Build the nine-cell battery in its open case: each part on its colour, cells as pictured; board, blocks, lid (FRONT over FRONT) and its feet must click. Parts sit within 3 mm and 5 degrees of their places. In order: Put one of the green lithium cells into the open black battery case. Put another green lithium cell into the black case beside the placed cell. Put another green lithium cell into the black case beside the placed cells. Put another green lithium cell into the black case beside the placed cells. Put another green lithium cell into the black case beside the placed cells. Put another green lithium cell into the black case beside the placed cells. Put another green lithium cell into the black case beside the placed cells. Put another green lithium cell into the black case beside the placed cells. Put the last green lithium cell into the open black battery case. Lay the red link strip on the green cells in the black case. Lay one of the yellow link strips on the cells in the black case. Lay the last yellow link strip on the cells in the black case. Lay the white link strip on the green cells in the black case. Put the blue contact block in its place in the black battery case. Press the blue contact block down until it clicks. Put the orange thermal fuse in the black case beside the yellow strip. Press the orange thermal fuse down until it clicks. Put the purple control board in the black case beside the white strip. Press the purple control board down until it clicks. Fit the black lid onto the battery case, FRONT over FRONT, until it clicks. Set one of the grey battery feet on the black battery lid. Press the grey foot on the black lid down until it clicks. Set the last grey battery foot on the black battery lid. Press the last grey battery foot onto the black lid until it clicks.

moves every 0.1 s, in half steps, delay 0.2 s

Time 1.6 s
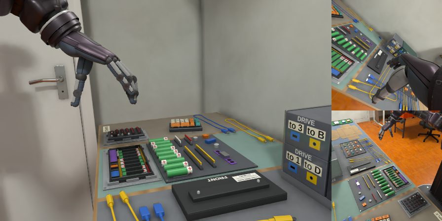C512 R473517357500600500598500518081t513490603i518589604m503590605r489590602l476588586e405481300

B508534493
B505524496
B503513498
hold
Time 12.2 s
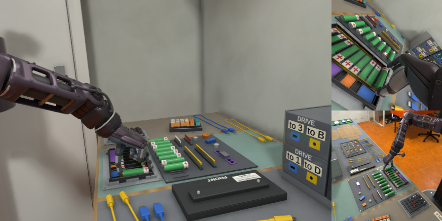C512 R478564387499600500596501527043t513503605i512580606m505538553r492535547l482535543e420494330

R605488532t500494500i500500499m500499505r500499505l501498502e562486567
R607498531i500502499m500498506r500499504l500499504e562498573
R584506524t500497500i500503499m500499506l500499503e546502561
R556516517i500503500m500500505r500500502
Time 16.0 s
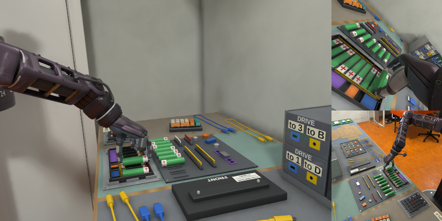C512 R478561392501600500597499526041t513502605i512574605m505537553r491534548l482535543e422492332

hold
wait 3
R498502500502500493500
R500506500503500487500
R500514498502500485500
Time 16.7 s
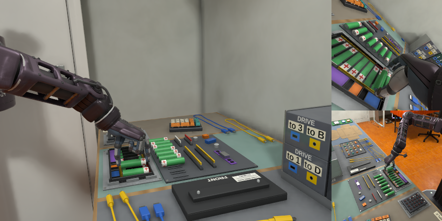C512 R477563392500600500597500526041t513502605i512574605m505538553r492535547l482535543e422492332

R498516500502500491500
R496512501
R494506501
R496506501498500507500
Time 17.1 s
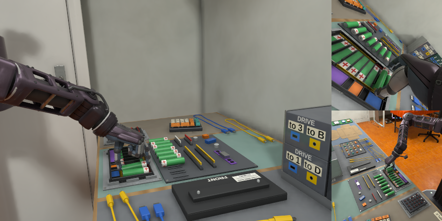C512 R477565392508600502596492526041t513502605i512574605m505538553r492535547l482535543e421495331

R500508502496500516500
hold
hold
hold
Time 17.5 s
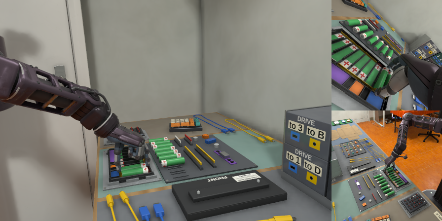C512 R477566392502600500597498526041t513502605i512574605m505538553r492535547l482535543e422495332

Rt500511500i501489500r500501500
R500500502t500504500i500496500
Rt500499500i500501500r500499500
R500494502t500497500i500504500r500499500
R506478507t500495500i500506500
R518462514t500494500i500510500m500499504r500500503l500498502e512474514
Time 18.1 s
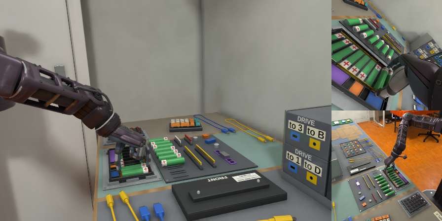C512 R477566392501600500597499526043t513500604i512573605m505538553r492536547l482535543e423495333

R546464536t500496500i500506500m500499506r500499503l500499502
R573476554t500501500m500499506r500499506l500498505
R591490568t500503500i500499500m500500505
R591496568m500500504l500500503
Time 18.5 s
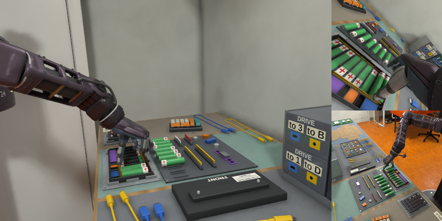C512 R481561394501600500597499526054t512493604i512583605m505537556r492534549l482534544e425491335

R571508554500500500500r500500502l501500501e547502573
R547516538l501500501
R523516517r500500502
Rr500500501l500500501
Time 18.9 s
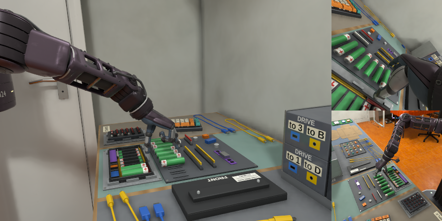C512 R497561406500600500597500526050t512496604i512582605m505536562r492534554l482533548e436490350

Rl500500501
hold
hold
hold
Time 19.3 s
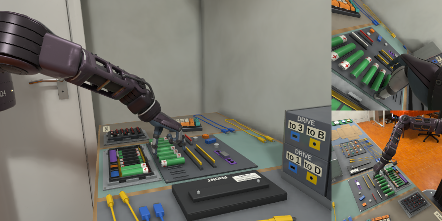C512 R500563408500600500597500526050t512496604i512582605m505536562r492534555l482533550e438491354

hold
R497514503t500506500i500494500
R497528503
R497526503499500502500i500494500
R498512500t500505500i500494500
Rt500503500i500496500
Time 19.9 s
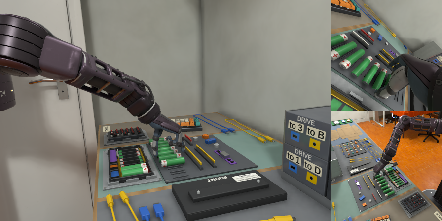C512 R500565408500600500597500526043t513501604i512577605m505536562r492534555l482533550e439493354

Rt501509501i501491501m500500499r500500499l500500499
Rt500514500i501486500m500500497r500500497l500500498
R498496500t500515500i501485500l501500498
R494478500i501485500m500500497l501500498
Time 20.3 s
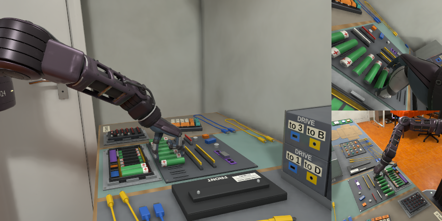C512 R500567408499600500597501526042t513502604i512576605m505536562r492534555l482533550e439494355

R484460496m500500497r500500498l501501498
R452456481r500500498
R418468467t501514500m500500497r500500498l500500498e455478429
R396482456501500498500e445490419
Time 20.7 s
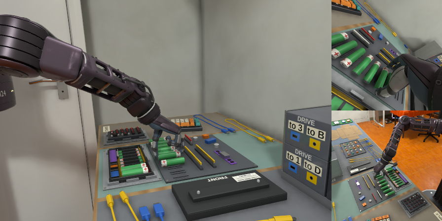C512 R499564408499600500597501526040t512503604i513575605m505536558r492533552l483533547e438492353

R394492456m500500498r500500498l500500498e442498424
R418510467
R443522479t501515500m500501498r500501498l500501498
R473520490
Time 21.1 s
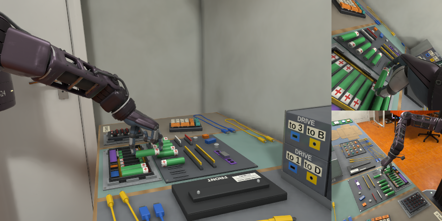C512 R483559401501600500597499526041t512503605i513575605m505536555r492533550l482533545e429490340

R489510499
hold
Rr499501499l500501499
hold
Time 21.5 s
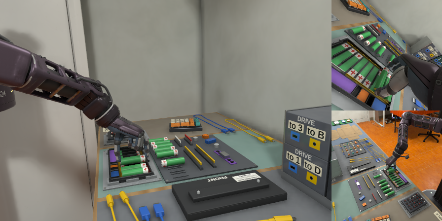C512 R476562398501600500597499526041t513503605i513575605m505537553r492534548l482534543e425492335

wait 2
R498502500500500494500
R496506499503500487500
R496512499503500487500
R494514500
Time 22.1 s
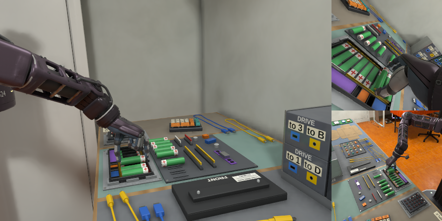C512 R476563398501600500597499526041t513503605i513575605m505537553r491535547l482535542e425492335

R494512501501500496500
R494508500500500500500
R498506500498500507500
R500506502496500516500
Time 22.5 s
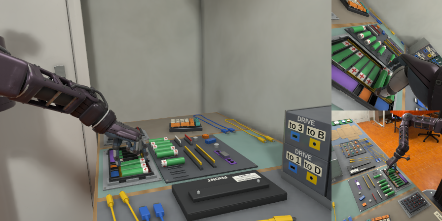C512 R475565397507600502596493526041t513503605i513575605m505537553r491535547l482535542e424495334

R501504504497500513500
hold
hold
hold
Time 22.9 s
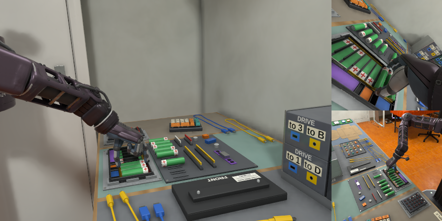C512 R475566397501600500597499526041t513503605i513575605m505537553r491535547l482535542e425494335

Rt500507500i500492500
R500500500t499500500i499500500
R500498500t500498500i500502500
R500494502498500500500t500496500i500504500
R507478502t500496500i500504500
R520462505i500504500e506472509
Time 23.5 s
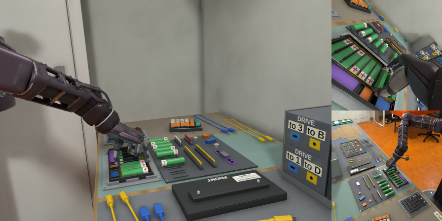C512 R475566397500600500597500526044t512501605i512578605m505537553r491535547l482535542e425494335

R554464509m500499504r500500501l500499501
R586476514t500499500m500499506r500499505l500498504
R608490518m500499506r500499504l500499503
R608496518m500500505l501499505
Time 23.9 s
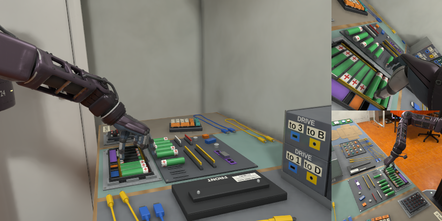C512 R481561398500600500597500526049t512497604i512582605m505537555r491535548l482535543e427490337

R584508514r500500502e536504553
R556516511m500500502l501499503e527506543
R526516504r500500502e514510521
Rm500500501r500500502l500500501e503508505
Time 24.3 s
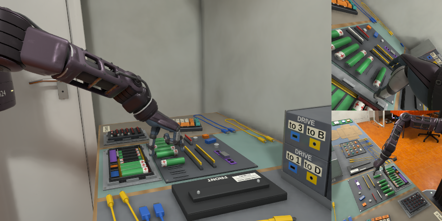C512 R500561401499600500597501526050t512497604i512582605m505536561r491534552l482533548e435490348

Rl500500501
Rr500500502
hold
hold
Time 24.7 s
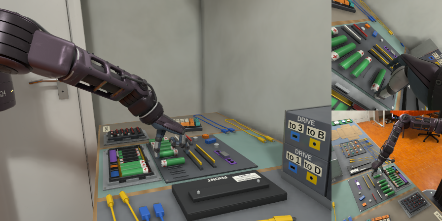C512 R502563401500600500597500526050t512497604i512582605m505536562r491534555l482533550e437491351

hold
R499508502t501505500i501495500
R499516502
R499522502i500495500
R498518500t500504500i500495500
R498512500t500504500i500495500
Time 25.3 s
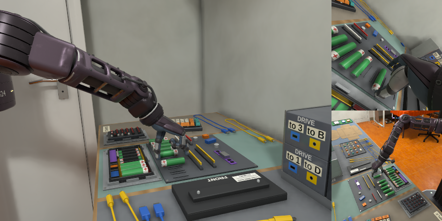C512 R502564401500600500597500526044t513501605i513578605m505536562r491534556l482533550e437492351

Rt500502500i500498500
Rt500507501i500493501m500500499r500500499l500500499
Rt500513500i501487500m500500497r500500497l501500498
Rt500515500i501485500
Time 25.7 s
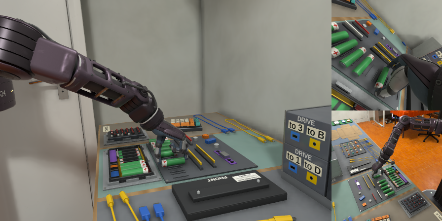C512 R502567401500600500597500526042t513502604i513576605m505536562r491534556l482533550e437493351

R498496500m500500497l501500498
R496482501m500500497r500500498l501500498
R490466502r500500498
R466458504t501514500m500500497r500500498l500500498
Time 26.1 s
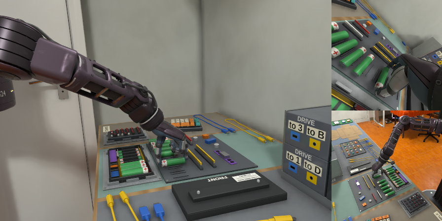C512 R502567401500600500597500526040t513503605i513575605m505536559r491534553l483533548e437493351

R437464505e477472467
R411476508m500500497r500500498l500500498
R401488508
R401496508
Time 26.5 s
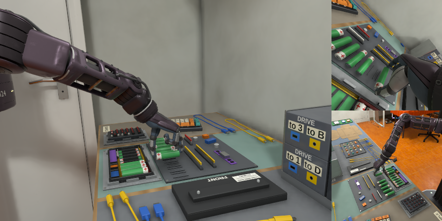C512 R497561401500600500597500526040t513503605i513575605m505536556r492534551l482533546e435490347

R411502508m500501499r500501498l500501499
R434512506
R458520504
R480518503
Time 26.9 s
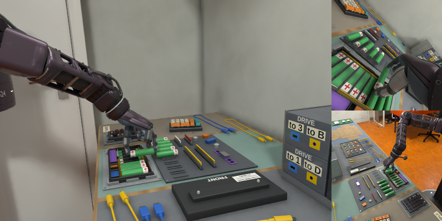C512 R479559402501600500597499526041t513503605i513575605m505537554r492534549l482533544e429490340

hold
hold
hold
hold
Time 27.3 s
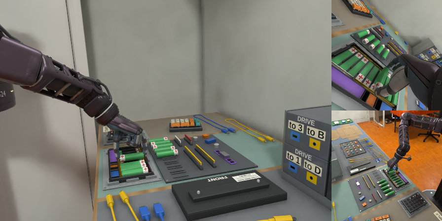C512 R474562403500600500597500526041t513503605i513575605m505537553r492534548l482534544e428492339

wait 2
R498504500502500493500
R496506501503500487500
R496512501503500487500
R496514501502500491500
R494512501e499508496
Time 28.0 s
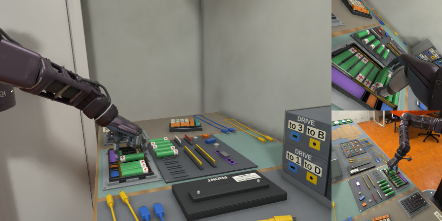C512 R474563403504600501596496526041t513503605i513575605m505537553r492534548l482534544e428493338

R494508501e500500498
R496506501498500507500
R500506502496500516500
R500504502
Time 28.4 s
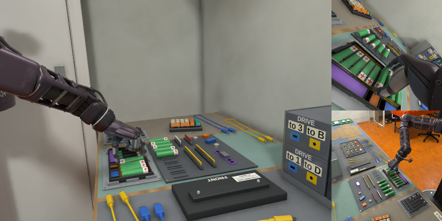C512 R473565403507600502596492526041t513503605i513575605m505537553r492534548l482534544e427495337

R500502502
hold
hold
Rt500510500i500489500r500501499l500501499
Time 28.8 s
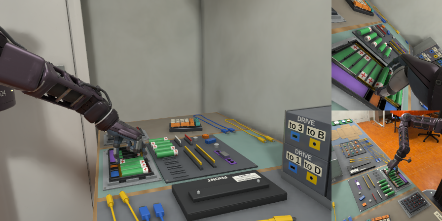C512 R474566403501600500596499526041t513503605i512576605m505537553r492535547l482534543e429494339

Rt500503500i500496500l500501500
R500498502t500499500i500501500r500499500l500500501
R500494502t500497500i500503500r500499501l500499501
R503478505t500495500i500505500
R508464515t500495500i500505500m500499504r500500503l501499502
R526464539t500497500m500499506r500499503l501499503
R545478565m500499506r500500505e545480563
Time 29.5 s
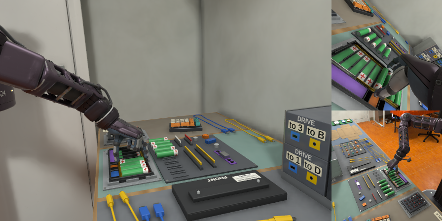C512 R474563404501600500597499526049t513498605i512581605m505537554r492534549l482533544e429492339

R563488585m500500505r500500504
R566494593l500500501
R563496587500500500500m500500502r500500502l500500501
R557500581l500500501
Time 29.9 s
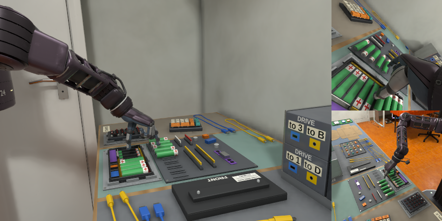C512 R483560415500600500597500526050t513497605i512583605m505536561r492534554l482533547e436489349

R542508562m500500501l500500501
R527518541l500500502
R511516520
hold
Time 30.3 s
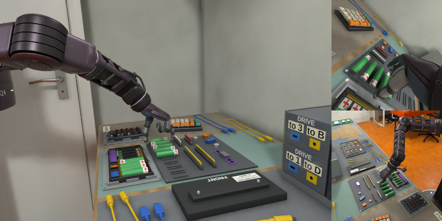C512 R493561429500600499597500526050t513497605i512583605m505536562r492534555l482533548e443491365

R499500502
hold
R498498500500500500500
hold
hold
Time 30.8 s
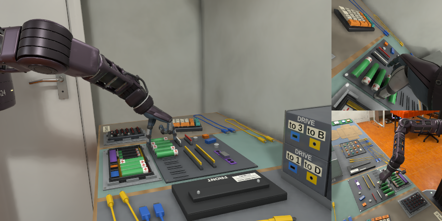C512 R494563430500600500597500526050t513497605i512583605m505536562r492534555l482533550e444493368

hold
R499508502t500505500i500494500
R500516500
R500522500i500494500
R500520500t500504500i500494500e503508503
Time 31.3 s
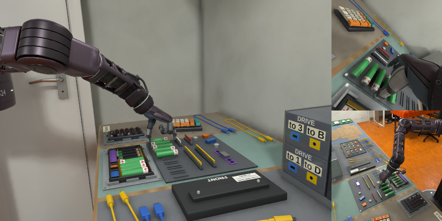C512 R494563430500600500597500526049t513498605i512581605m505536562r492534555l482533550e444493368

R498512500t500504500i500494500e501504504
Rt500503500i501497500e500500502
Rt500508501i501492501m500500499r500500499l500500499
Rt500514500i501487500m500500497r500500497l501500498
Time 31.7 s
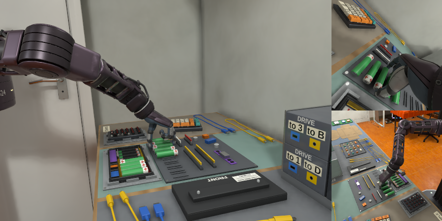C512 R494567430500600500597500526042t513501604i512575605m505536562r492534555l482533550e444495368

Rt500515500i500485500
R498498500i501485500m500500497l501500498
R496482501m500500497r500500498l501500498
R492466494r500500498
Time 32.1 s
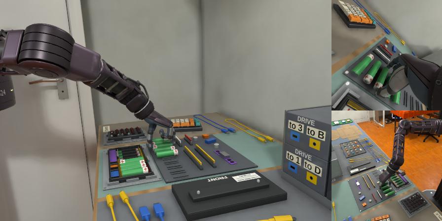C512 R494567430500600500597500526041t513502605i512575605m505536560r492534553l483533548e444494368

R473458476t501514500m500500497r500500498l500500498
R449464453
R433478436m500500497r500500498l500500498e468480423
R424490428e461488419
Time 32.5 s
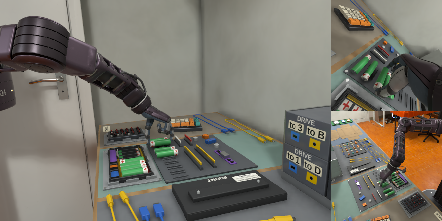C512 R492561427500600500597500526041t513502605i513575605m505536556r492533550l483533546e443492365

R424496428e454492417
R428502434t501515500m500501499r499501499l500501499e454502425
R447510452
R468520471
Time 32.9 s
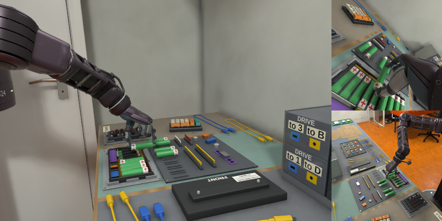C512 R478559414501600500597499526041t513502605i513575605m505536554r492533549l483533544e436489350

R484520487
Rm500501499r500501499l500501499
R498502500
hold
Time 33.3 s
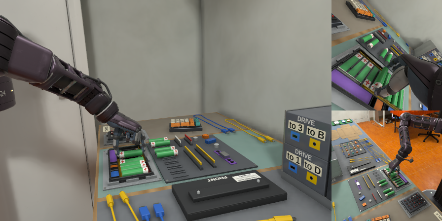C512 R473562408500600500597500526041t513502605i513575605m505537553r491534548l482534544e431491343

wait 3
R498502500500500494500
R498506500503500487500
R498510500503500487500
R496512501502500491500
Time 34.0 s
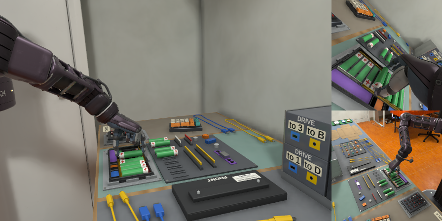C512 R473563408501600500597499526042t513502605i513575605m505538552r492535547l482535543e431492342

R494510500
R494506500500500500500
R498506500498500509500
R500508502498500515500
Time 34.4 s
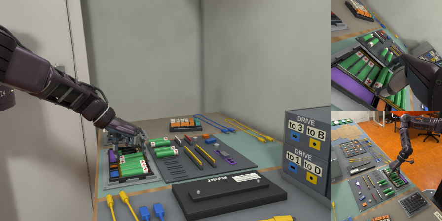C512 R472565408507600501596493526042t513502605i513575605m505538552r492535547l482535543e430495341

R501506504497500513500
hold
hold
hold
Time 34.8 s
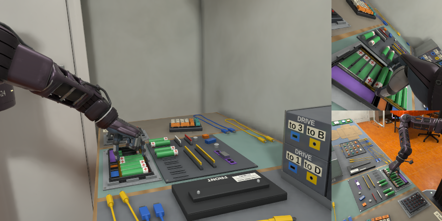C512 R472566408501600500597499526041t513503605i513575605m505538552r492535547l482535543e431494342

R498500500t501507500i500492500
Rt499500500i499500500
R498498500t500498500i500502500
R500494502t500496500i500504500
R504478507t500496500i500504500
R509464518i500504500e507474513
R525466543m500499504r500500501l500498502e524472537
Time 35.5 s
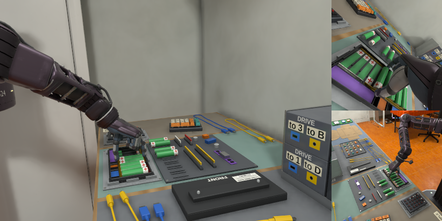C512 R472566408500600500597500526045t513500605i512578605m505538552r492535547l482535543e431493343

R544478569m500498506r500499505l500499504
R560490590m500500506r500499504
R564494597m500500505l500500502
R561498596m500500504r500500502l500500503
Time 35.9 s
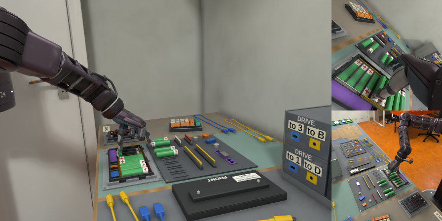C512 R478560416500600500597500526050t513497604i512582605m505537557r492534550l482533545e438489353

R555500589t500499500m500499503
R542510568r500500502e522508573
R525518543m500500501r500500502l501500501
R511516520
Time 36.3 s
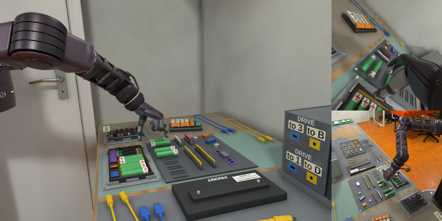C512 R489560432499600500597501526050t513497605i512582605m505537561r492534553l482533548e443491367

Rr500500502l501500501
hold
hold
hold
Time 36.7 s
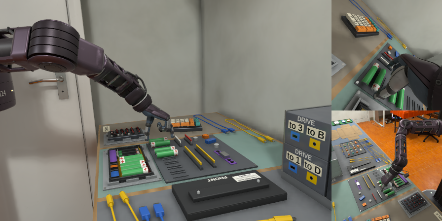C512 R492563437500600500597500526050t513496604i512582605m505537562r492534555l482533549e445492374

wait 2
R498514500t500505500i500495500
R500526500
R498526500t500505500i500495500
R498512500t500504500i500496500
Rt500499500i500495500
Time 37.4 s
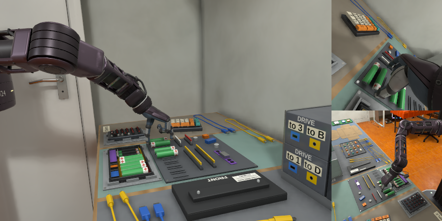C512 R492566437500600500597500526044t513500605i512577605m505537562r492534555l482533550e445495374

Rt500504500
Rt500511501i500491501m500500498r500500498l500500498
Rt501517500i501488500m500500497
Rr500500497
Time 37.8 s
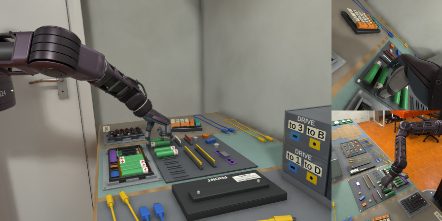C512 R492567437500600500597500526043t513500604i512575605m505537562r492534555l482533550e445495374

R498496500i501486500m500500497l500500498
R496480499t500513500m500500497r500500498
R490464494r500500498l501500498
R473458474m500500497r500500498l501501498
